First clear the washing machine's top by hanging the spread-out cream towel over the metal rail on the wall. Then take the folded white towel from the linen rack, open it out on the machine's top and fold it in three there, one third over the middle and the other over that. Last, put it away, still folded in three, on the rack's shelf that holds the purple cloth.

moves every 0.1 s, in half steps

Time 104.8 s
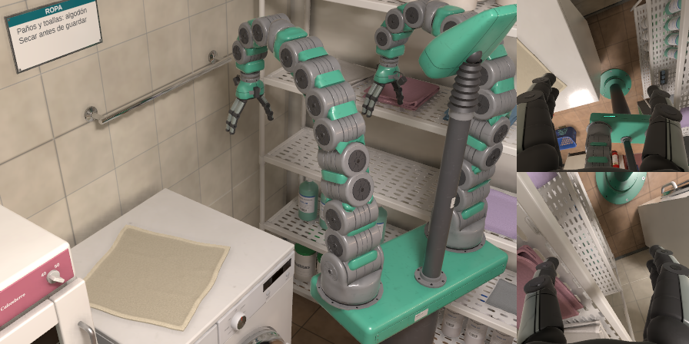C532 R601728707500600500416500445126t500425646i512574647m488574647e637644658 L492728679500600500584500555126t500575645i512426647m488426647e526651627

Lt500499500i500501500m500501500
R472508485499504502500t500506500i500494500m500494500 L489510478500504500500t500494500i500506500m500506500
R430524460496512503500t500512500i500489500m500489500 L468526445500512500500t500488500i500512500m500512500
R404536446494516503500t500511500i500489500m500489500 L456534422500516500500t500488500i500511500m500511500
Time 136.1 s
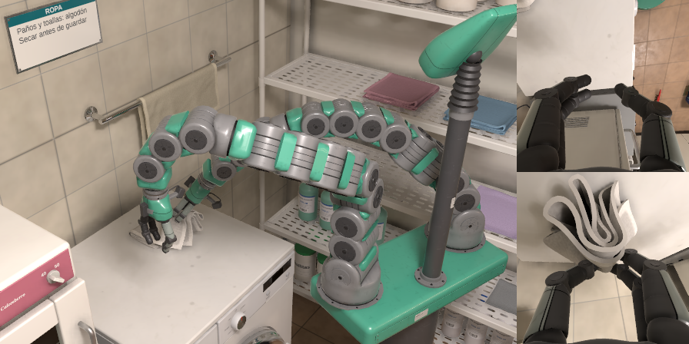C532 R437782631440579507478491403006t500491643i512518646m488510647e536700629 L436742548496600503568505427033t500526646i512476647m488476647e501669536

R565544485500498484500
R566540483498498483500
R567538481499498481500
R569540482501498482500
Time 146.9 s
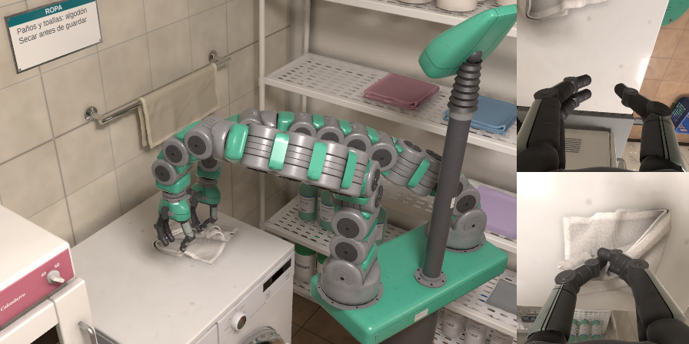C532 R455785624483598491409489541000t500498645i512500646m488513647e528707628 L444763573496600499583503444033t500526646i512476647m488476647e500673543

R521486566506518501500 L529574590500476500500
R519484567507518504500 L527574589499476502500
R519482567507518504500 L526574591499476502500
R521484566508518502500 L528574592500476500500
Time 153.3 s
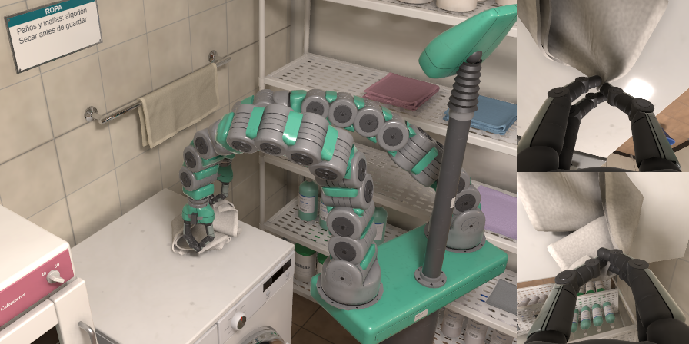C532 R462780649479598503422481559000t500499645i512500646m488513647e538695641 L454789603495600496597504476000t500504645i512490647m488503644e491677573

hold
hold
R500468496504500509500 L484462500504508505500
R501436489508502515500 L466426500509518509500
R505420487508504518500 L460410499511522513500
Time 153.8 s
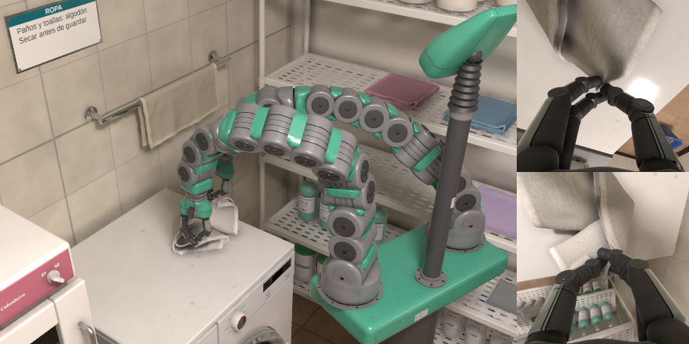C532 R462773648473596506423474559000t500499645i512500646m488513647e542689639 L450781603492600499595508470000t500504645i512490647m488503644e494674569

R505424487508504518500 L459414496511522513500
R502424488507502520500 L460416499509522512500
R502424488507502520500 L460414499509522514500
R500426491508504518500 L461412497508522515500
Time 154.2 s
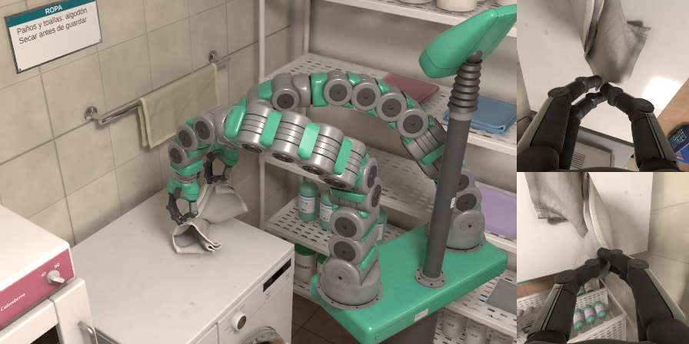C532 R463757645460591513429460559000t500499645i512500646m488513647e552678635 L441762603483598509588519456000t500504645i512490647m488503644e499670560

R495426493508504518500e538466484 L460414499508522515500
R491428495510502519500 L460416499509518516500
R486432497511502517500 L462416500509514516500
R481432501513504518500 L459414501511508517500
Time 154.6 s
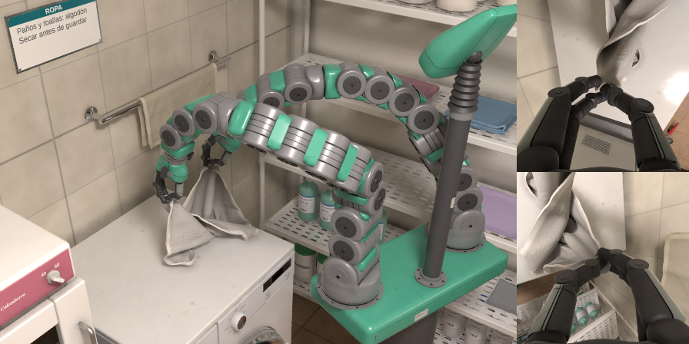C532 R460740645448583520437447557000t500499645i512500646m488513647e559671631 L432743603474595518578532446000t500504645i512490647m488503644e501667554

R476430503513504518500 L460416503511504517500e509488482
R472430505513504518500 L458416502513502518500
R471430507513504518500 L461418502513500518500
R471430507513504518500 L461418502512500520500
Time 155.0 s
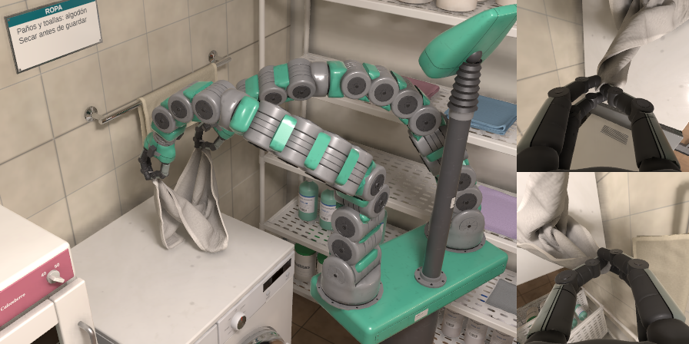C532 R455725646439573529447434553000t500499645i512500646m488513647e560668626 L423725604463589528572546448000t500504645i512490647m488503644e503663551

R471430507513504518500 L458416502512500520500
R469434506513504518500 L458418502513500518500
R470436509515504519500 L457418500513500518500
R470434509515504519500 L453424495513500518500
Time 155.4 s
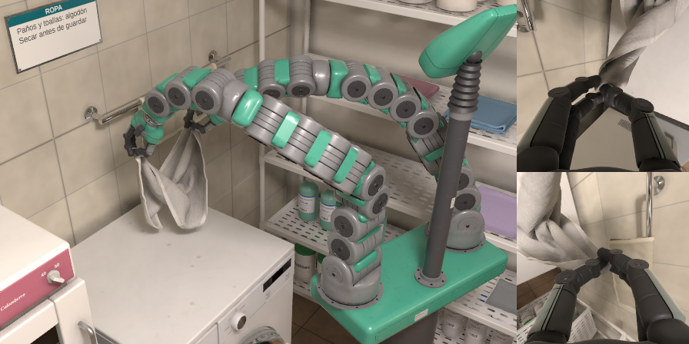C532 R448710648431561538458423547000t500499645i512500646m488513647e560668622 L414707604452580535565560453000t500504644i512490647m488503644e503660551

R470434513514504521500 L447432490513498518500
R471440521514504521500 L438444480513498518500
R471446528515504519500 L431454472513500518500
R471450537515504522500 L425460467511500517500
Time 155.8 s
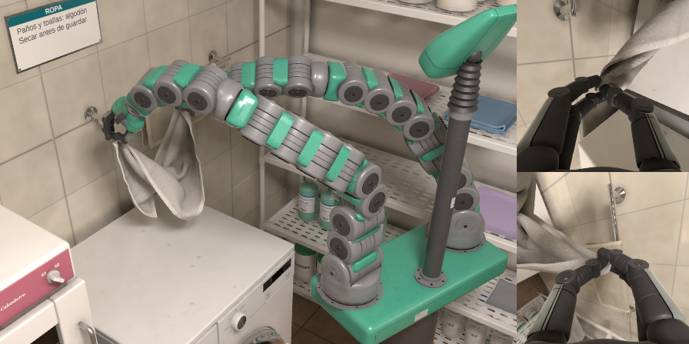C532 R441697652424547545471413540000t500499645i512500646m488513647e557669621 L401694600443570543557571459000t500503644i512490647m488503644e499661551

R471450541515504522500 L422464463511498517500
R475456543514504521500 L429470467509498516500
R477464538513502518500 L438476471509498514500
R482474533510502515500 L449480477505498512500e470512527
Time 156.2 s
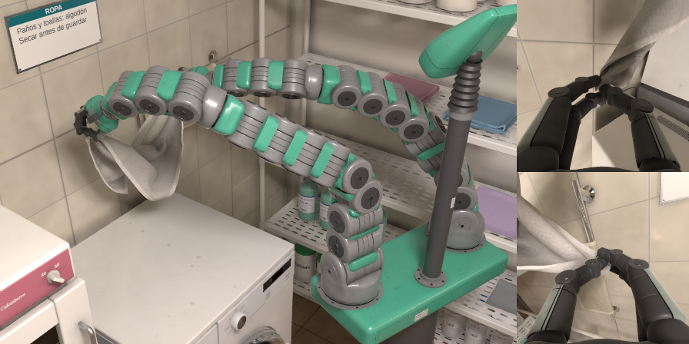C532 R436687661420530552485406532000t500499645i512500646m488513647e554673623 L386687593436560547549580465000t500503644i512490647m488503644e490665555

R489486517507502508500 L471488487502500508500e483504514
R495496504503500504500 L490498497501500503500
hold
hold
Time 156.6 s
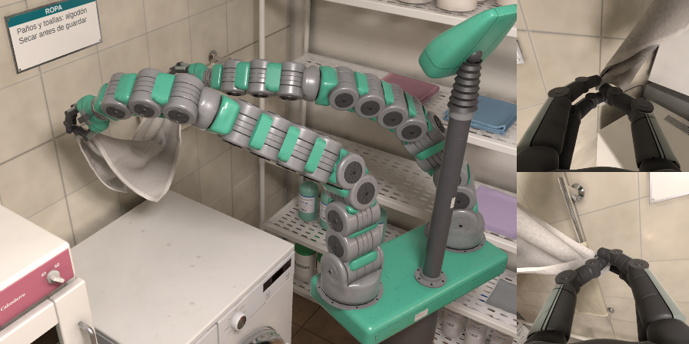C532 R434685663419526553489405529000t500499645i512500646m488513647e553674624 L382685592434558548546582466000t500503644i512490647m488503644e488666558

R502502501
hold
hold
L501500498
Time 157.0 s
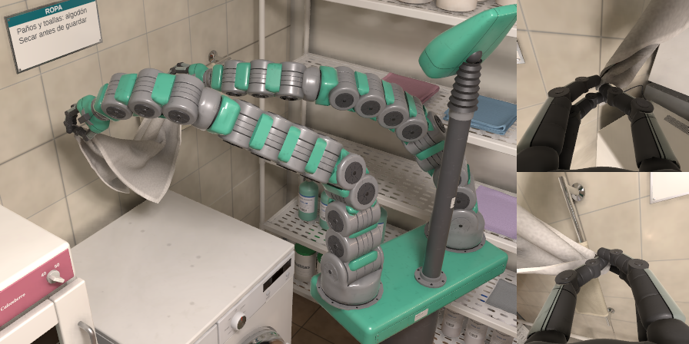C532 R434685663419526553488405529000t500499645i512500646m488513647e554674624 L382685592434557548546582466000t500503644i512490647m488503644e488665557

hold
hold
hold
hold
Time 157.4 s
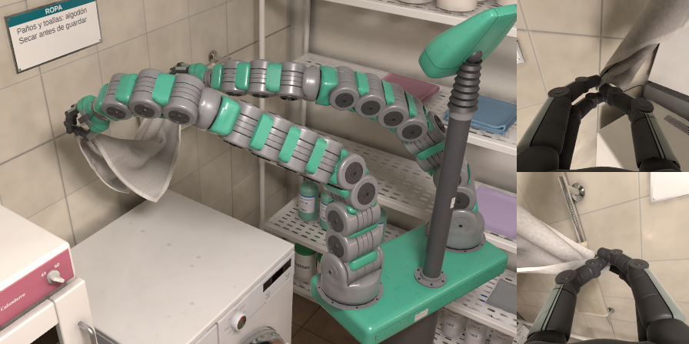C532 R434685663419526553488405529000t500499645i512500646m488513647e554674624 L382685591434557548546582466000t500503644i512490647m488503644e488665557

hold
hold
hold
E512496
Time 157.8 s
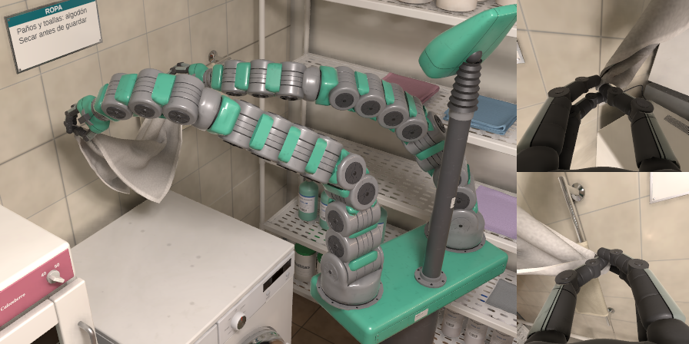C532 R434685663419526553488405529000t500499645i512500646m488513647e554674624 L382685591434557548546582466000t500503644i512490647m488503644e488665557

E538488
E572477
E602467
E619461
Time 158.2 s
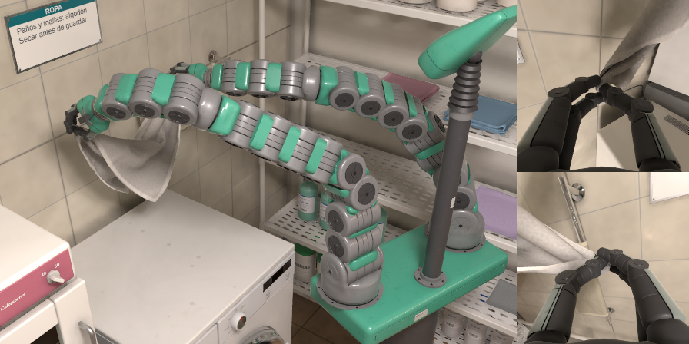C532 R434685663419526553488405529000t500499645i512500646m488513647e554674624 L382685591434557548546582466000t500503644i512490647m488503644e488665557

E619460
E601466
E569477
hold
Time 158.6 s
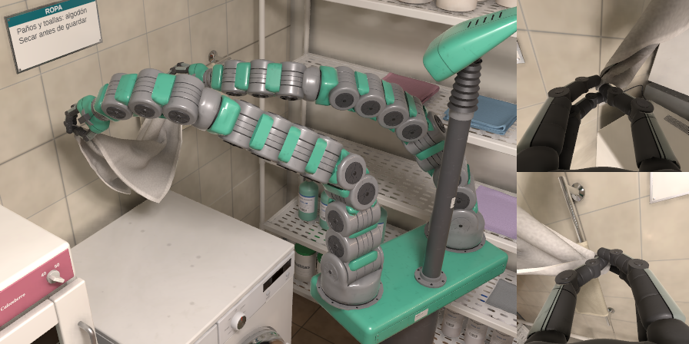C532 R434685663419526553488405529000t500499645i512500646m488513647e554674624 L382685591434557548546582466000t500503644i512490647m488503644e488665557

hold
hold
hold
hold
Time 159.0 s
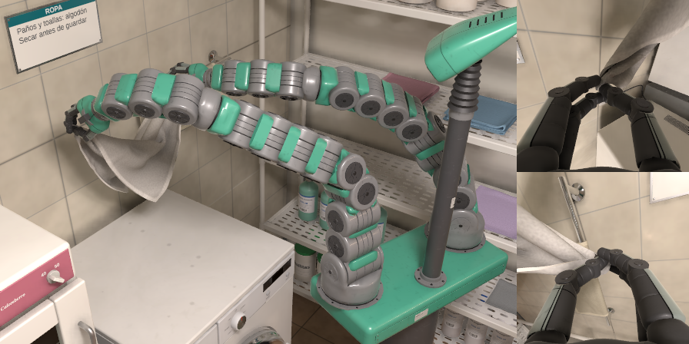C532 R434685663419526553488405529000t500499645i512500646m488513647e554674624 L382685591434557548546582466000t500503644i512490647m488503644e488665557

hold
hold
hold
hold
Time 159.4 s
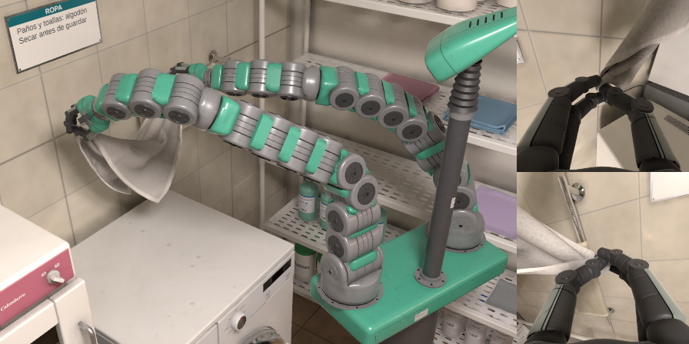C532 R434685663419526553488405529000t500499645i512500646m488513647e554674624 L382685591434557548546582466000t500503644i512490647m488503644e488665557

R537510479495500491500 L528510465496500493500
R574520458489498485500 L555520431489500485500
R592518448485496482500 L568522414488500483500
R590526453484496478500e575444485 L565526419487500481500
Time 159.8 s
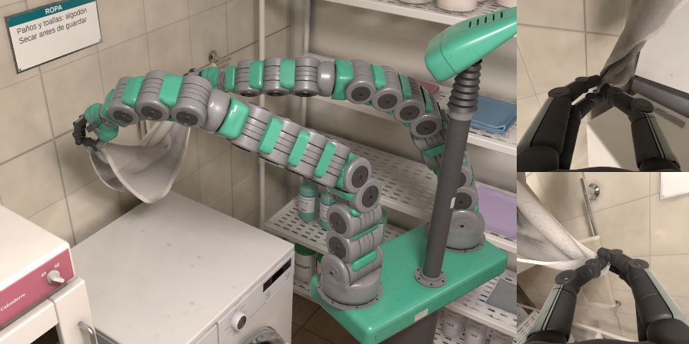C532 R447689657421536549480408535000t500499645i512500646m488513647e566666619 L391689580439565544553576462000t500503644i512490647m488503644e494663548

R590526448485496475500e573448492 L566524414487500481500
R588526449486496477500 L564526415487500481500
R586526449484496478500 L563528417487500479500
R585526452484496478500 L562530422487500479500
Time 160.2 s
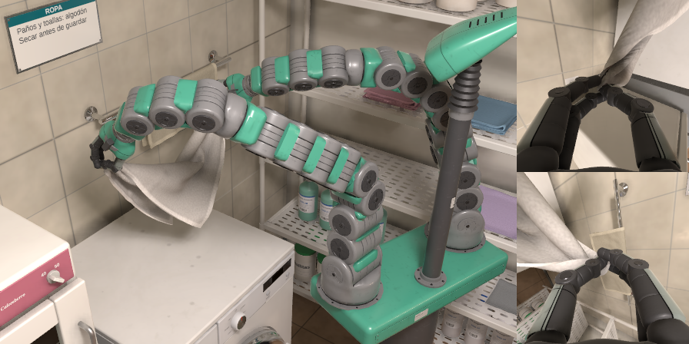C532 R466694645425552542466416543000t500499645i512500646m488513647e582656618 L406694562448576538562565455000t500503644i512490647m488503644e502661538

R575534460487498479500 L555534431488500483500
R561542467489498480500 L546542444489500487500
R550546472488498483500 L540550455492500488500
R543552477489498485500 L534554463492500488500
